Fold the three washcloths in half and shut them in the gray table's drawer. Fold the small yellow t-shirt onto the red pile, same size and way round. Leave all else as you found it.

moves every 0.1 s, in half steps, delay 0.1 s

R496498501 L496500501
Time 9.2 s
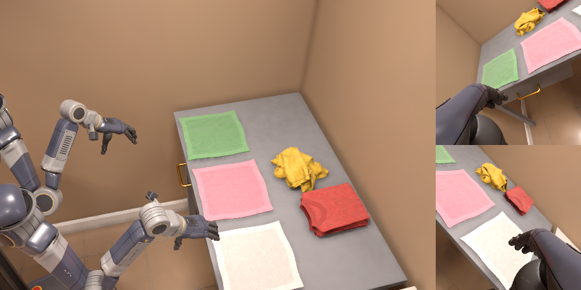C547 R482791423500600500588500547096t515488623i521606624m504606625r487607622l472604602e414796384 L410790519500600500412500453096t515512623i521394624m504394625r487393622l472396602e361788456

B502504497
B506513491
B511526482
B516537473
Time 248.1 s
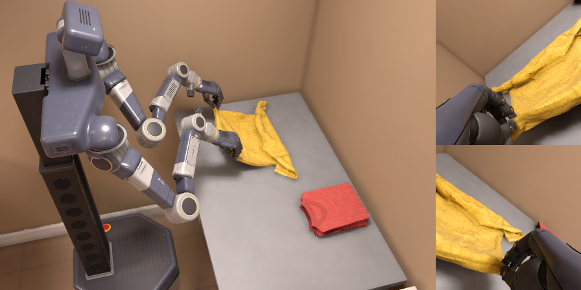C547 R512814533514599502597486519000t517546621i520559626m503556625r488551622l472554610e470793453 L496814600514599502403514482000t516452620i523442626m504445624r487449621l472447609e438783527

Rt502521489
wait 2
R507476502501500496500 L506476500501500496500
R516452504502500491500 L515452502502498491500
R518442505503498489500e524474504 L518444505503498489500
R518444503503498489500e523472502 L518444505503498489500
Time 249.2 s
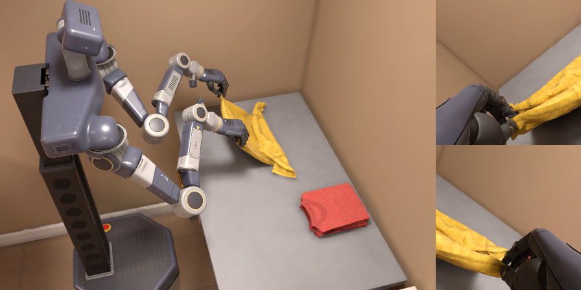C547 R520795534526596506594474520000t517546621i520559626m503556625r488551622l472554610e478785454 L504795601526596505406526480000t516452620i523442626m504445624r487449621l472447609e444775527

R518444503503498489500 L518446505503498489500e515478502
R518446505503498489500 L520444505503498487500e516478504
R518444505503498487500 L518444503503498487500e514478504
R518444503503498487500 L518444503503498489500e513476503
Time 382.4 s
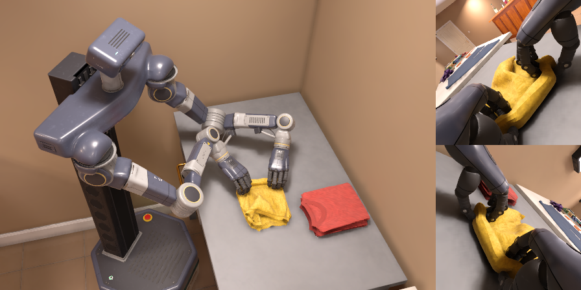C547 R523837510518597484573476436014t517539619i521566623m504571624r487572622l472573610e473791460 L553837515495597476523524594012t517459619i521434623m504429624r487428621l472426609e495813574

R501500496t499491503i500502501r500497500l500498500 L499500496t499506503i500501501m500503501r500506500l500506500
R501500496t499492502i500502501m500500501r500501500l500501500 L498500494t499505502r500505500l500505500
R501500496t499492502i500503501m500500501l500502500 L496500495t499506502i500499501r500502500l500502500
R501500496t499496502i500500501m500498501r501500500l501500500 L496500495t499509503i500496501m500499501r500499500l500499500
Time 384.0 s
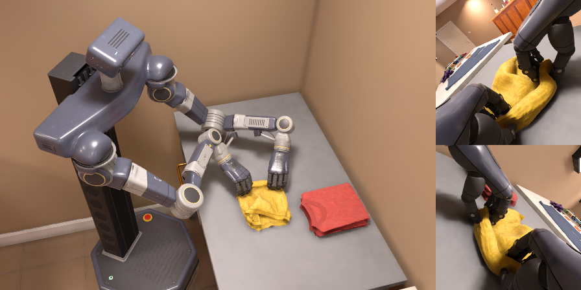C547 R525838507518597484573476436004t517543621i521562625m504562624r487560623l472560610e473791458 L552838512495597476523525594004t516458621i522439624m504438624r487440622l473439609e495813573

Ll500501500
Rt502520491 Lt502480491i499514495m500507498r500502500l500501500
Ri499484494m500493497r500497499l500499500
Rt502521490 Ll500501500
Ri499483494l501499500 Lt502479490i499515495m500508497r501502500l500501500
Rr500497499
Ll500501500
Rt502521490 Lr500502499
Rm500492498l500499500
Li498515494
Rr501497499
Rt502522489 Lr500502500
Ri500482493
R497502497r500497499 L500502500t503478490
R497492497 L499494498
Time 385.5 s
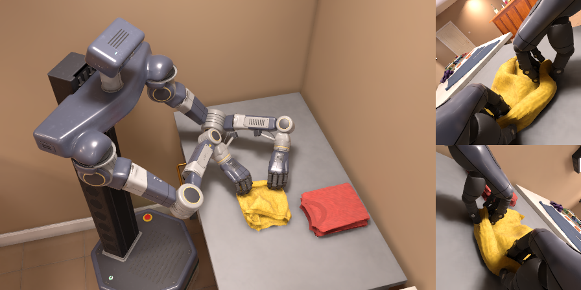C547 R525838507518597484573476436004t517543622i522561625m504561625r487559622l473558610e473791458 L552838512495597476523525594004t516458622i520439625m504439624r487443622l473441609e495813573

R497480497 L499482496i500516494l500501500
R498472494 L499470496m501508497
R498466494l500499500 L498464494e514486504
R498462492 L498462492
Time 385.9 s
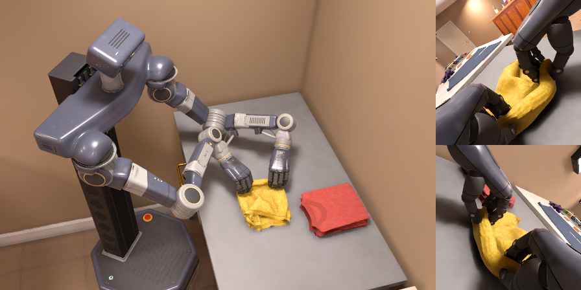C547 R525832506518597484573476436004t517542622i522561625m504560625r487558622l473558610e474790457 L553833511495597476523524594003t516457622i521439625m504439625r487443622l473442609e497811573

R497460488e509478489 L499458490
R496456487 L499456488
R496454487 L498454486
R498454486 L498452486
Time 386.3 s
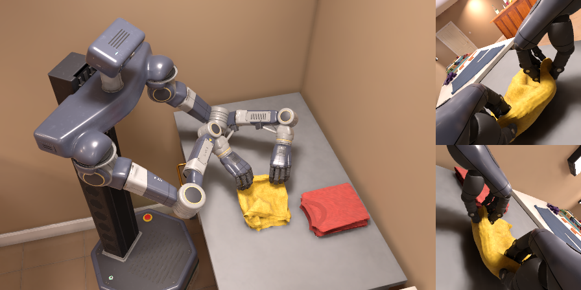C547 R525823504518597484573476436004t517542622i522561625m504560625r487558622l473557610e476785454 L553823509495597476523524594003t516457622i521439625m504439625r487443622l473442609e500808572

R496454487 L496454487
R497470490 L497468490
R497488497
Lt502478489
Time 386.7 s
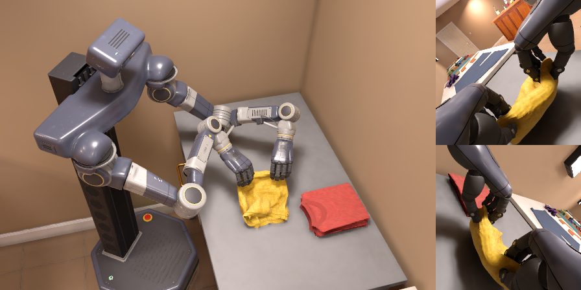C547 R525817502518597484573476436004t517542622i522561625m504560625r487558622l473557610e476783453 L553817507495597476523524594003t516457622i521439625m504439625r487443622l473442609e502806571

hold
hold
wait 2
R498480484 L498478486
R498460471500502500500e503476474 L501458473
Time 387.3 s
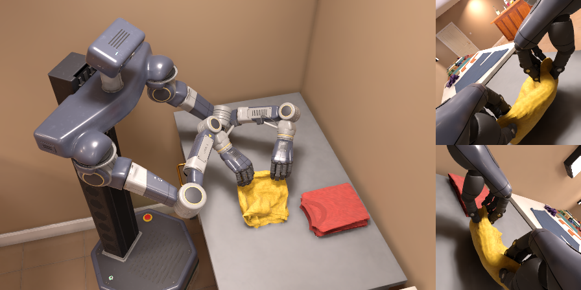C547 R525815501518597484573476436004t517542622i522561625m504560625r487558622l473557610e476782452 L553815506495597476523525594003t516457622i521439625m504439625r487443622l473442609e503805571

R499452465e508456469 L501452466
R499452465e509444464 L501452466500502500500
R499452465e505446465 L501452466
R499452467500502500500e502450468 L502452468
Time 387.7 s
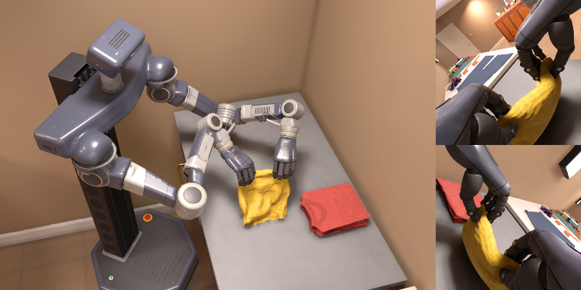C547 R525805494518597484572476435004t517542622i522561625m504560625r487558622l473557610e478772444 L554805499494597476523524594003t516457622i521439625m504439625r487443622l473442609e508799567

R499452467e500448469 L500452469
R497452468e496454472 L500450469
R497450466e491460469 L498448469
R497448466e490446463 L496448470500498500500
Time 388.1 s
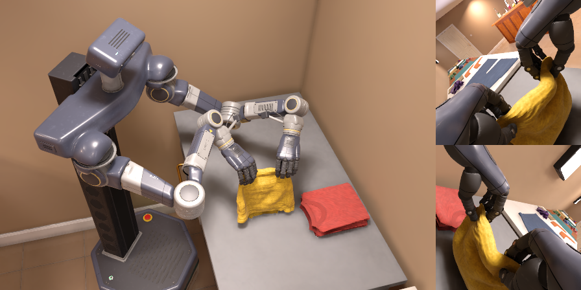C547 R525794486518597484572476435004t517542622i522561625m504560625r487558622l473557610e477762438 L554794492494597476523524594003t516457622i521439625m504439625r487443622l473442609e512791563

R497448466500498500500 L496448470500496500500
R495446466e483430467 L496448470500494500500
R495448466e475416463 L492448471499494498500
R493454467500498500500e471430464 L487456477499494498500
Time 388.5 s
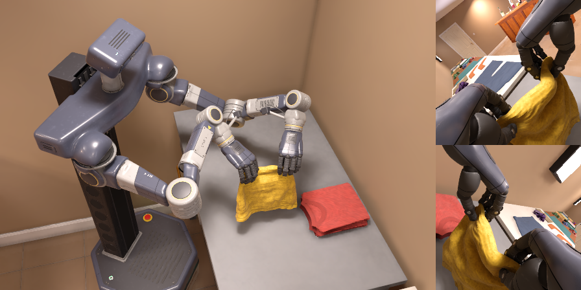C547 R525783479518597484572476435004t517542622i522561625m504560625r487558622l473557610e473746430 L554783486495597476520524595003t516457622i521439625m504439625r487443622l473442609e516786558

R489464468500492500500e469452465 L484462482500490500500
R488470470500486500500e463458458 L482468486500482500500
R488478470500482500500e460472455 L478478489500480500500
R486480471500482500500 L475482492500480500500
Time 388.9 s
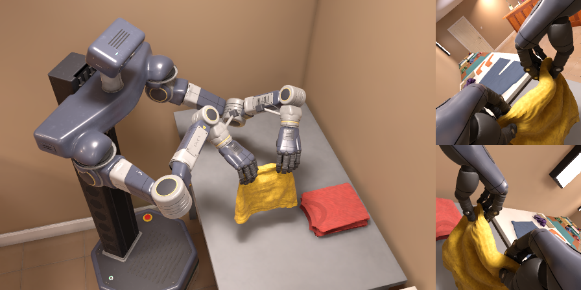C547 R523777472519597486578476442004t518543622i522561625m504560625r487558622l473557610e465737421 L550777482498597476509524597003t516457622i521439625m504439625r487443622l473442609e516785558

R486482471500482500500 L475484492500478500500
R486484471500482500500 L475484492500478500500
R486484471500484500500 L475482492500480500500
R486484471500484500500 L475484492500480500500
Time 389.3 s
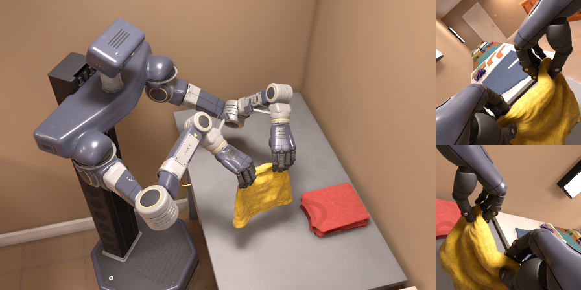C547 R520773466521597489585476453003t518543622i522561625m504560625r487557622l473557610e457737412 L546773481502597476493524597003t516457622i521439625m504439625r487443622l473442609e515787558

R486484473500482500500 L473486493500480500500
R484486473499482498500r500498500 L471486494500478500500
R484490473500480500500 L467488495500476500500e499504504
R483492476500476500500 L465492495500476500500m500509497
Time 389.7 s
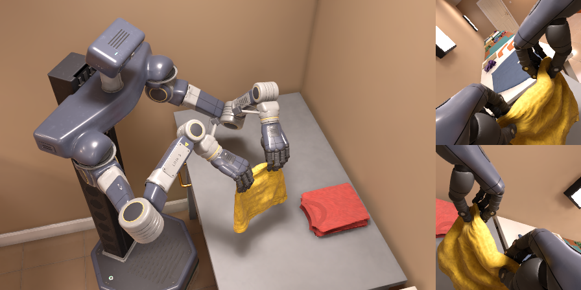C547 R518771460523597492591476466003t518543622i522561625m504560625r487557622l473557610e447740404 L540771479506597476477524594003t515457622i521439625m504439625r487443622l473442609e514788558

R483494478500474500500 L463494496500476500500
R483498478500474500500 L461496494500474500500r500502499
R483496478500474500500 L459498495500474500500i499517494
R481496478500474500500 L459496493500474500500l500501500
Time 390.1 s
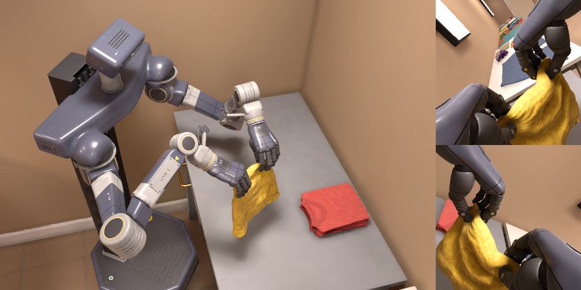C547 R514770455524597496596476485003t519543622i522561625m504560625r487557622l473557610e435747396 L532770478510597478459524588003t515457622i521440625m504439625r487444622l473442609e514790557

R483498478500474500500 L461496494500474500500
R483498478500474500500 L461496494500474500500t504477489
R483496478500474500500 L459496495500476500500
R484496480500476500500 L463496496500476500500
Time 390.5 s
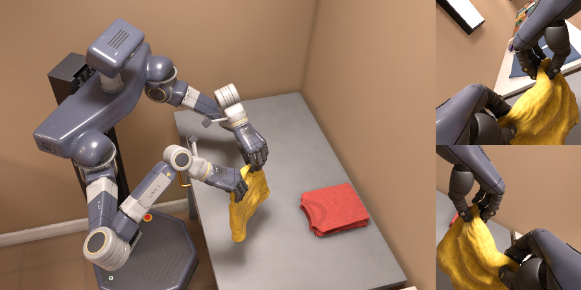C547 R511769450524597501597476504003t519543622i522561625m504560625r487557622l473557610e425755393 L524769476514597480443525578003t515458622i521440625m504439625r487444622l473443609e514788552

R490496488500486500500 L477498498
R495498497 L492498500502496499500m500510496r500502500
hold
hold
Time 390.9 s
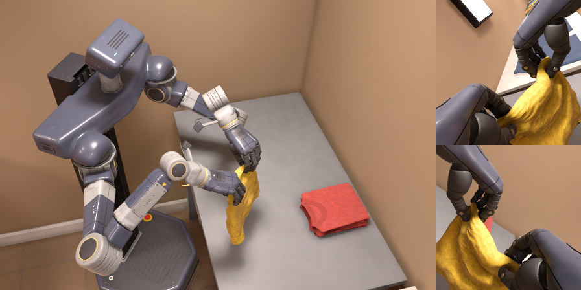C547 R510769448524597503597476510003t519543622i522561625m504560625r487557622l473557610e422757392 L521769476516597482438524574003t515458622i521440625m503439625r487444622l473443609e514787549

hold
L497498503498500501500i499517493l500501500
hold
R499500504
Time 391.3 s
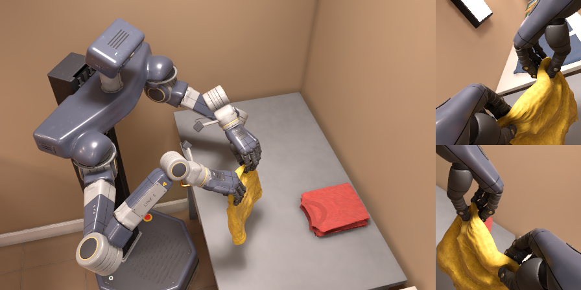C547 R510769448524597503597476510003t519543622i522561625m504560625r487557622l473557610e422757392 L521769476516597481438524574003t515458622i521440625m503439625r487445622l473444609e514787550

hold
hold
hold
hold
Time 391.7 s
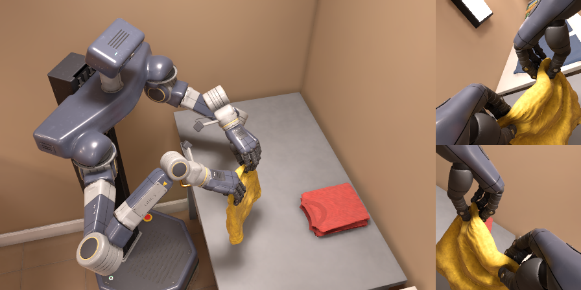C547 R510769448524597503597476510003t519543622i522561625m504560625r487557622l473557610e422757392 L521769476516597481438524574003t515458622i521440625m503439625r487445622l473444609e514787550

hold
hold
hold
hold
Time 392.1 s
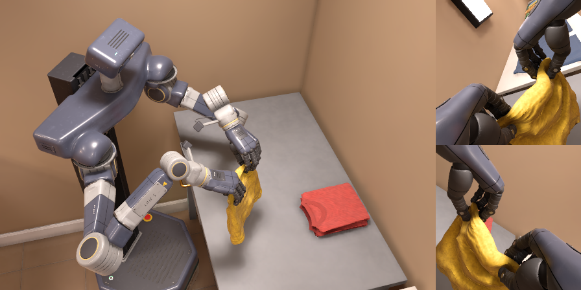C547 R510769448524597503597476510003t519543622i522561625m504560625r487557622l473557610e422757392 L521769476516597481438524574003t515458622i521440625m503439625r487445622l473444609e514787550

hold
hold
hold
hold
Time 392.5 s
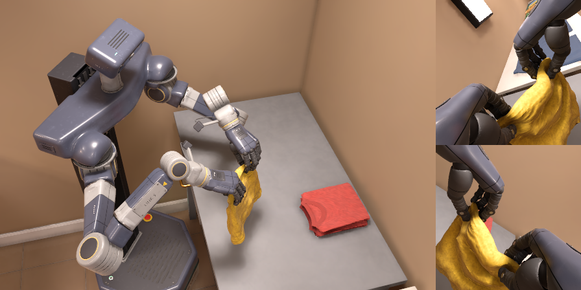C547 R510769448524597503597476510003t519543622i522561625m504560625r487557622l473557610e422757392 L521769476516597481438524574003t515458622i521440625m503439625r487445622l473444609e514787550

hold
hold
hold
hold
B502498503
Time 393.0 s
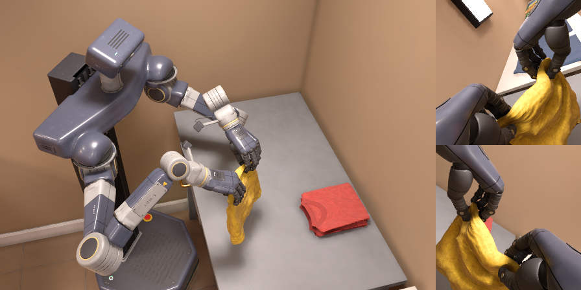C547 R510769448524597503597476510003t519543622i522561625m504560625r487557622l473557610e422757392 L521769476516597481438524574003t515458622i521440625m503439625r487445622l473444609e514787550

B506493512
B513486525
B520478538
L503502495 B527471550
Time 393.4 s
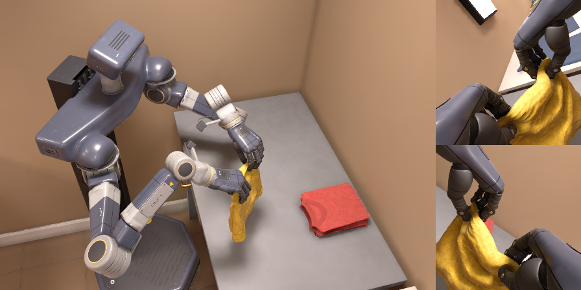C547 R517769449524597504596476517003t519543622i522561625m504560625r487557622l473557610e434757386 L526769477517597482433525570003t515458622i521440625m503439625r487445622l473444609e514787550

Lt504476488 B533467559
B537463566
R499498502t500522489 B539461571
B540460574
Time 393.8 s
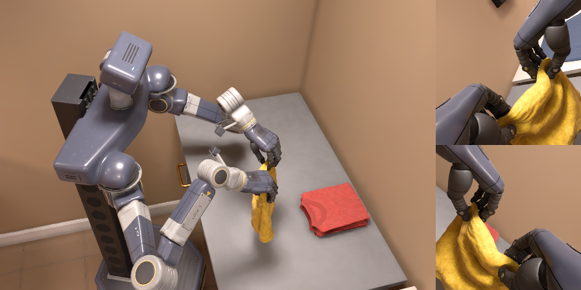C547 R539769451522597509591476535003t519543622i522561625m504560625r487556622l473557610e470757374 L543769480520597486420524555003t514458622i521440625m503439625r487444622l473444609e516787550

Rm501493497 B540460574
B539461571
B536464566
B532468559
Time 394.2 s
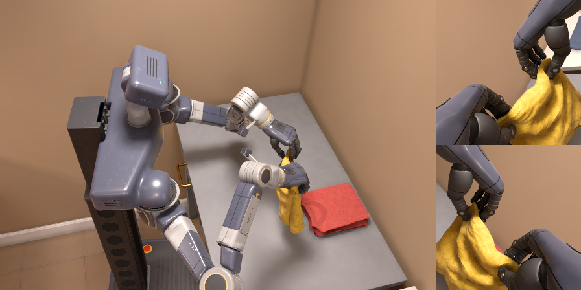C547 R562769459520597514581476554003t520543622i522561625m504559625r487556622l473557610e511757368 L559769488522597491410524537003t514458622i521440625m503439625r487444622l473444609e518787551

L495498505 B527473549
B520479538
B513486525
B506493512
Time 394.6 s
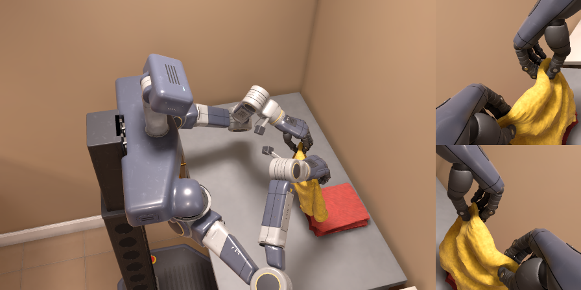C547 R574769466518597516574476563003t520543622i522561625m504559625r487556622l473557610e534757370 L568769495523597493406524525003t514458622i521440625m503439625r487444622l473444609e519787552

hold
hold
hold
hold
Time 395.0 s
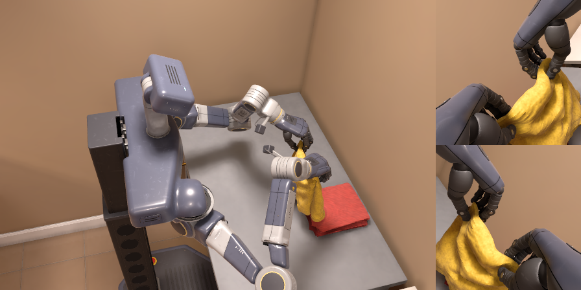C547 R573769466518597516573476564003t520543622i522561625m504559625r487556622l473557610e535757370 L567769495524597493406525525003t514458622i521440625m503439625r487444622l473444609e519787551

hold
hold
hold
hold
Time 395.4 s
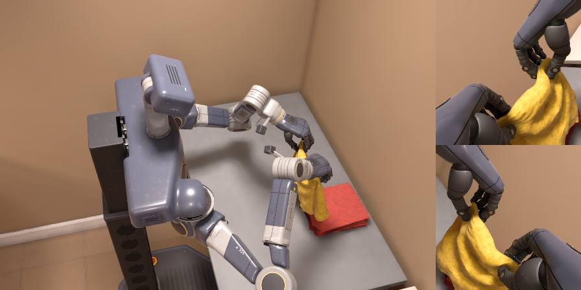C547 R574769466518597516573476564003t520543622i522561625m504559625r487556622l473557610e535757370 L567769495523597494406524525003t514458622i521440625m503439625r487444622l473444609e519787551

hold
hold
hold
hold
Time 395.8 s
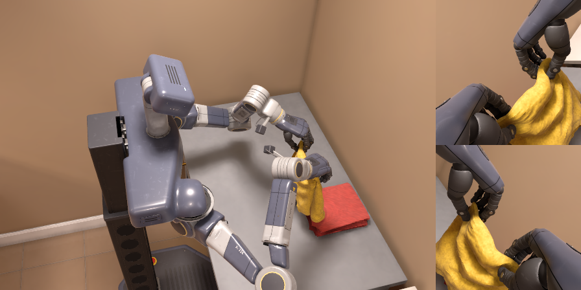C547 R574769466518597516573476564003t520543622i522561625m504559625r487556622l473557610e535757370 L567769495524597494406524525003t514458622i521440625m503439625r487444622l473444609e519787551

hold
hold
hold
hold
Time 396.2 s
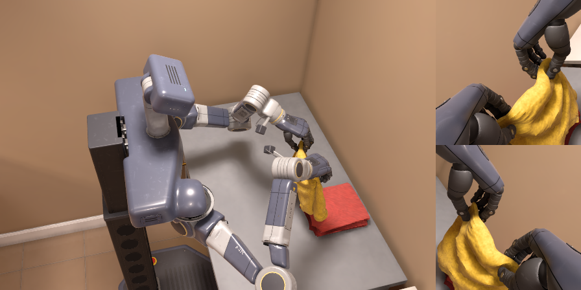C547 R574769466518597516573476564003t520543622i522561625m504559625r487556622l473557610e535757370 L567769495524597494406524525003t514458622i521440625m503439625r487444622l473444609e519787551

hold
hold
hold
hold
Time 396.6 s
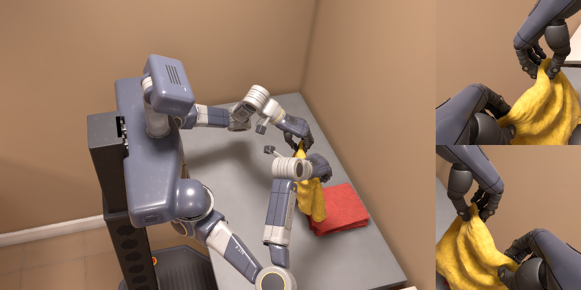C547 R574769466518597516573476564003t520543622i522561625m504559625r487556622l473557610e535757370 L567769495524597494406524525003t514458622i521440625m503439625r487444622l473444609e519787551

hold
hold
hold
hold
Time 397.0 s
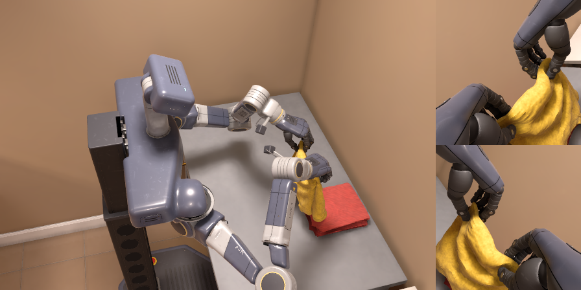C547 R574769466518597516573476564003t520543622i522561625m504559625r487556622l473557610e535757370 L567769495524597494406524525003t514458622i521440625m503439625r487444622l473444609e519787551

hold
R498500494503504503500 L499500496494496502500
R501502487507508509500 L498502494489490505500
R501504483509510510500 L498504492489488505500
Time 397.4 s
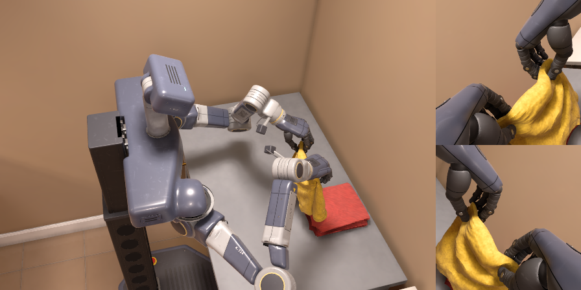C547 R574770465516597518576477561003t520543622i522561625m504559625r487556622l473557610e534758369 L567770494522597490405524521003t514458622i521440625m503439625r487444622l473444609e519788550

R501504483509510510500 L497504490489490505500
R500502485507510510500 L498504492489490505500
R500502485507510510500 L498502494487488506500
R500502485509510510500 L498502492487488506500
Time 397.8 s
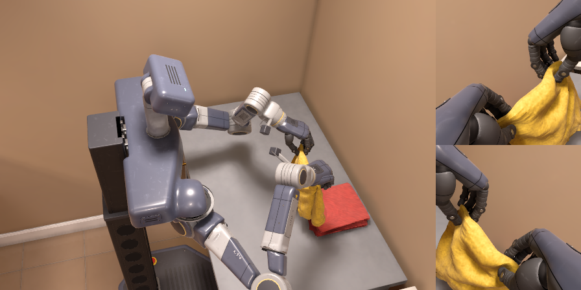C547 R575771461509597523582479553003t520543622i522561625m504559625r487556622l473557610e531761367 L567771492519597483403521511003t514458622i521440625m503439625r487444622l473444609e519789548

R502504485509510510500 L500504492487488506500
R501504483507510510500 L500504492489488505500
R500502485507510509500 L498502494489490505500
R500500492504506505500 L497500497
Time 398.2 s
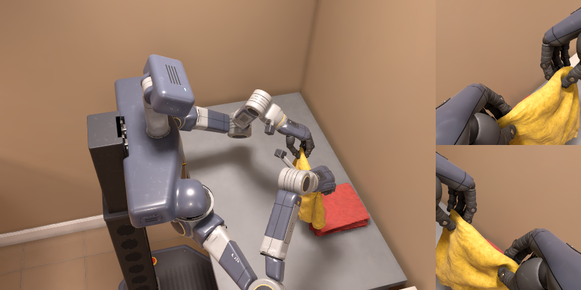C547 R575771458504596529587483546003t520543622i522561625m504559625r487556622l473557610e529764365 L568772489516596476401517501003t514458622i521440625m503439625r487444622l473444609e519791545

Rr500498499 L496500501498498501500
hold
hold
hold
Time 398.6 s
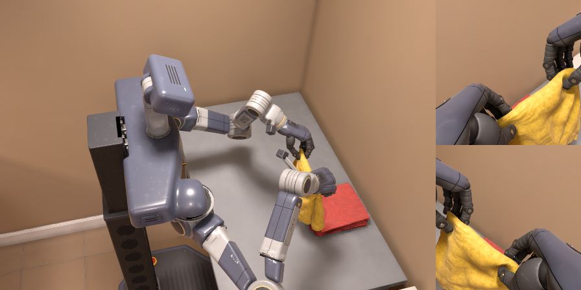C547 R575772458503596529588483545003t520543622i522561625m504559625r487555622l473557610e529765365 L568772489516596476401517500003t514458622i521440625m503439625r487444622l473444609e519791545

hold
Rt499523489
hold
Rm500493497
Ri498481493
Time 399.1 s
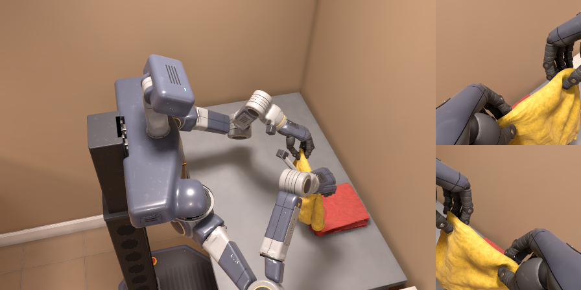C547 R575772458503596529588483545003t520543622i522562626m504559625r487555622l473557610e529765365 L568772489516596476401517500003t514458622i521440625m503439625r487444622l473444609e519791545

Rm500492497
Rl500499500
hold
Rt499523488
Rr501498500
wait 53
R498498499507506504500 L497498505492494500500
R499500498513512509500 L497498505484488502500
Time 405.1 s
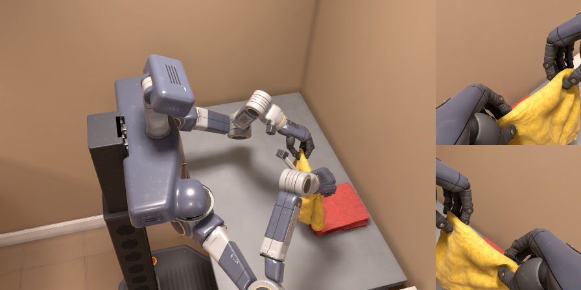C547 R575772458503595530588483544002t520543622i522562626m504559625r488555622l473556610e529765365 L568772489516595475401517499003t514458622i521440625m503439625r487444622l473444609e519791545

R499500498515514510500e493510498 L497498505482486503500
R498498499515514510500t499524488 L497498505482486503500
R498498499515514510500 L495500505482486501500
R498500499515516510500 L495500504482486501500
